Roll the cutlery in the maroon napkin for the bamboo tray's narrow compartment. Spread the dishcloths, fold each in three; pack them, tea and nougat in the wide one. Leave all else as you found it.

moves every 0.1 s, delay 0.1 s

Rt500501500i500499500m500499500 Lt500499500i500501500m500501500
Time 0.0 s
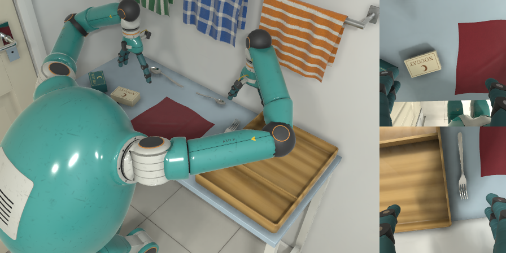C543 R548700497501600501429500570126t500425646i512574647m488574647e556674429 L449701544500600501571501430126t500575645i512426647m488426647e393676579

R499501500t500509500i500491500m500491500 L501501502500497500500t500491500i500509500m500509500e496496500
R496503500t500512500i500488500m500488500e500497498 L502503505500493500500t500488500i500512500m500512500e491492500
R494504500t500511500i500489500m500489500e500495496 L503506509500489499500t500489500i500511500m500511500e487488499
R492505499500499500500t500508499i500490499m500490499e500495497 L504508512500485498500t500492500i500511500m500511500e484485499
R491506499t500506500i500489500m500489500e500497497 L505508513500482498500t500493500i500511500m500511500e484484496
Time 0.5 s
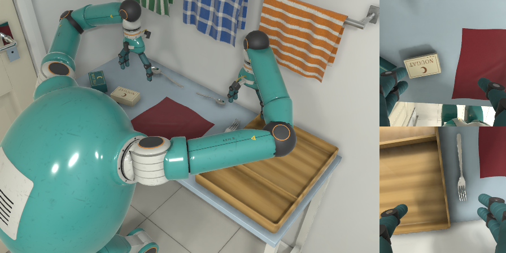C543 R546702497501600501429500570106t500438646i512561647m488561647e556673428 L450703546500600501580500439107t500563646i512439647m488439647e390673578

R491507499t500506500i500489500m500489500e500498497 L505508513500481498500t500494500i500511500m500511500e488490497
R491507499500499500500t500506500i500488500m500488500e500497498 L505509514500482499500t500494500i500511500m500511500
R491506500t500507500i500489500m500489500e500496498 L505509514500482499500t500494500i500511500m500511500
R491506500500499501500t500508500i500489500m500489500e500497498 L505509513500482498500t500493500i500511500m500511500
R491507499t500508500i500488500m500488500e500497498 L505509513500482498500t500492500i500511500m500511500
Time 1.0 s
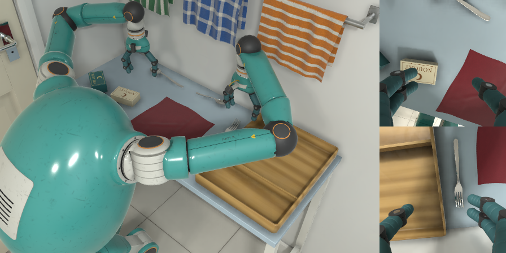C543 R541706497501600500428500569080t500447646i512544647m488544647e556671427 L453708554502600501596498471081t500553646i512455647m488455647e384669578

R491506499500499500500t500509500i500488500m500488500e500497498 L505509513501482499500t500491500i500512500m500512500
R490507499t500509500i500488500m500488500e500498499 L505509513500482499500t500491500i500512500m500512500
R491506500500499500500t500509500i500488500m500488500e500495498 L505508513500482498500t500491500i500512500m500512500
R491506500t500511500i500494500m500494500e500494498 L505509513500482498500t500490500i500506500m500506500
R491506499t500512500i500494500m500494500e500497500 L505509513500482499500t500489500i500505500m500505500
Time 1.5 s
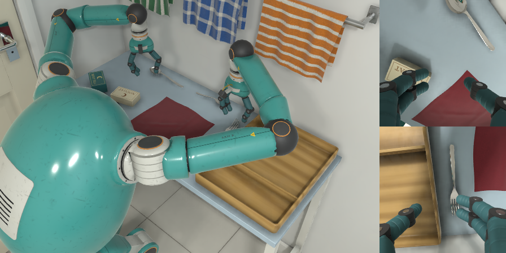C543 R536709496501600500426500568049t500460646i512527647m488527647e556669426 L456712561505600502600495505051t500540646i512472647m488472647e383671578

R491507499500499501500t500512500e500498500 L505509513500482499500t500488500
R491507500t500501499e499498501 L505509513501482499500t500495499i500505499m500505499
R490506500500499500500t500509497i500491497m500491497 L505509513501482498500t500486496i500512497m500512497
R491507499t500505500i500499500m500499500 L505509513500483498500t500495499i500503499m500503499
R491506499500499500500t500508499i500495499m500495499 L505508514500482499500t500499501i500497501m500497501
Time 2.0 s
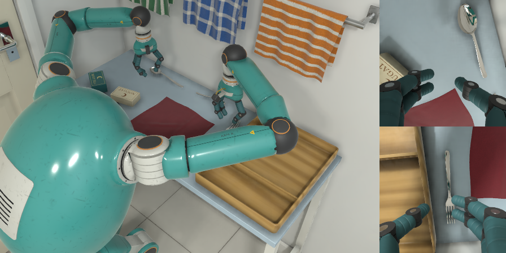C543 R530713496500600500425500567029t500473644i512519646m488519646e556668426 L459717568506600505592492539026t500524644i512481645m488481645e383673578

R491506500t500513496i500492497m500492497 L506509513500482499500
R491507500t500500501i500503501m500503501 L506509513500482498500t500502501
R491507499500499500500 L505508513500483498500i500498500m500498500
R492506499 L504508512500485499500
R494504500 L503507509500488499500
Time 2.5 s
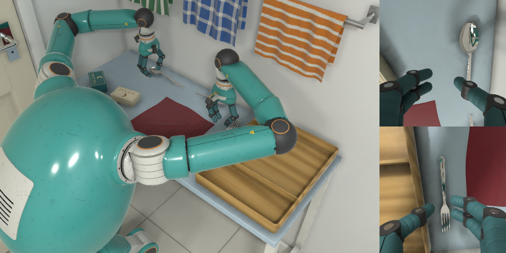C543 R526716496501600500424500566025t500478645i512520647m488520647e556670427 L462722576507600507573490567033t500526646i512476647m488476647e384675578

R496503500t500499500 L503505506501490499500
R497502500 L502502504501494500500
hold
L500500500
hold
Lt500498500i500501500m500501500
L505501505499500500500t500497499i500502499m500502499
